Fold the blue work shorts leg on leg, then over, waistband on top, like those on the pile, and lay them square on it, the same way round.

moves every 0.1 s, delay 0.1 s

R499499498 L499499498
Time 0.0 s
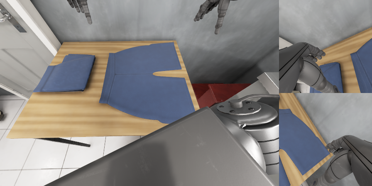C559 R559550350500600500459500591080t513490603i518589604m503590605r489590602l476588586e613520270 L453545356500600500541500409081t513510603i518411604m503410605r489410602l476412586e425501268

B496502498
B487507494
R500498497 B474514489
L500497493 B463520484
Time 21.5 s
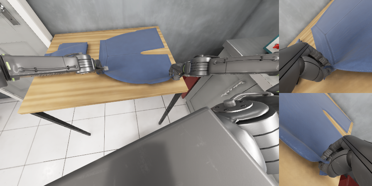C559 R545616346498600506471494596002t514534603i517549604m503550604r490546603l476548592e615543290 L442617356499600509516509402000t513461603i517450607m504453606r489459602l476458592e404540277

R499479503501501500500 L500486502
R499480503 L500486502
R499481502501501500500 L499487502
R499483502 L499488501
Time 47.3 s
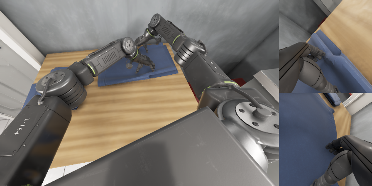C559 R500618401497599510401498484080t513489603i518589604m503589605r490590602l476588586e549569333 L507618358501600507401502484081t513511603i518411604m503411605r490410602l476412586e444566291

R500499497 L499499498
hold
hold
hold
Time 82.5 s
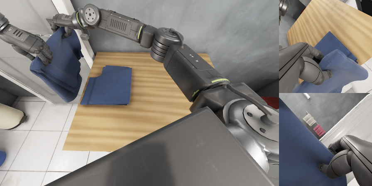C559 R410570367437577511423437501005t514532602i518550605m504550605r489547603l476547592e523559332 L410569323475597507403475501006t513467603i517448604m504448604r490450602l477450592e389521250

hold
hold
hold
hold
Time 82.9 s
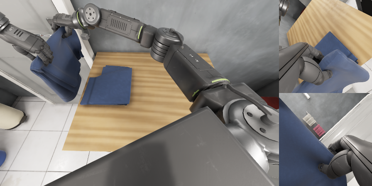C559 R411569367437577511423437501005t514532602i518550605m504550605r489547603l476547592e523559332 L410569323475597507403475501006t513467603i517448604m504448604r490450602l477450592e389521250

hold
hold
hold
hold
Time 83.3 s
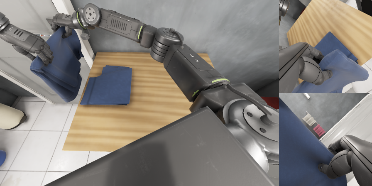C559 R411569367437577511423437501005t514532602i518550605m504550605r489547603l476547592e523559332 L410569323475597507403475501006t513467603i517448604m504448604r490450602l477450592e389521250

hold
hold
hold
hold
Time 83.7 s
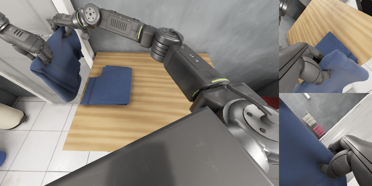C559 R411569367437577511423437501005t514532602i518550605m504550605r489547603l476547592e523559332 L410569323475597507403475501006t513467603i517448604m504448604r490450602l477450592e389521250

hold
hold
hold
hold
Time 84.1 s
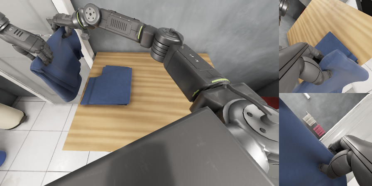C559 R411569367437577511423437501005t514532602i518550605m504550605r489547603l476547592e523559332 L410569323475597507403475501006t513467603i517448604m504448604r490450602l477450592e389521250

hold
R503502498 L503503499
R505506498 L505507499500500501500
R507510498500500501500 L507510499500500502500
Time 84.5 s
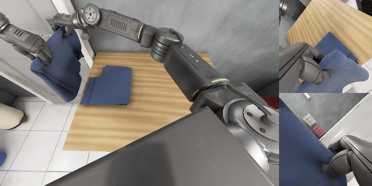C559 R411570367437577511423437501005t514532602i518550605m504550605r489547603l476547592e523559332 L410569323475597507403475501006t513467603i517448604m504448604r490450602l477450592e389521250

R508512499 L508512499500500503500
R509513499 L509513499500500503500
R510514499500500501500 L510514499500500503500
R511515498500500502500 L511515499501500503500e503500505
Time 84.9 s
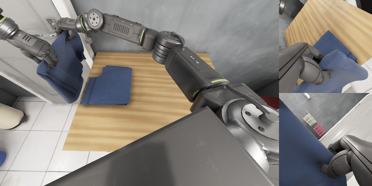C559 R413574367437577511423436501005t514532602i518550605m504550605r489547603l476547592e525562332 L412574323473596507404473501006t513467603i517448604m504448604r490450602l477450592e388522251

R512515498 L512515499501500504500
R514516498500500502500 L513515499501500504500
R515515499 L515516498500500504500
R516515499 L516516498500500504500
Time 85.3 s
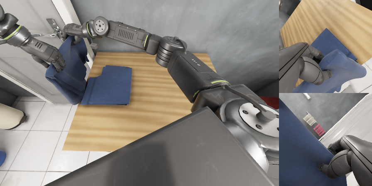C559 R416579367435575511424435501005t514532602i518550605m504550605r489547603l476547592e529567333 L415579323469595507405469501006t513467603i517449604m504448604r490450602l477450592e389521252

R517515499 L518515499500500504500
R519514498 L519514499500500504500
R520513498 L521513498500500504500
R522512498e519509500 L522512498500500504500e510496512
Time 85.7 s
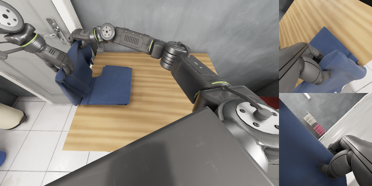C559 R422585367435575511425434501005t514532602i518550605m504550605r489547603l476547592e537572332 L421585323464593507407464501006t513467603i517449604m504448604r490450602l477450592e391521255

R522512498e519508499 L523512498500500504500e512495513
R523511499 L524511499500500505500
R523511499 L524511499500500505500
R523511498 L523511498500500505500
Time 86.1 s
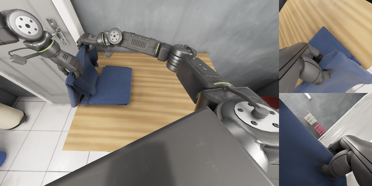C559 R428589367435575511425434501005t514532602i518550605m504550605r489547603l476547592e542574332 L428589323460591507408460501006t513467603i517449604m504448604r490450602l477450592e394520258

R523511498 L523512498501500504500
R523511499 L522512498501500504500
R521511499500500501500 L522512499500500504500
R520512499 L521512499500500504500e517498515
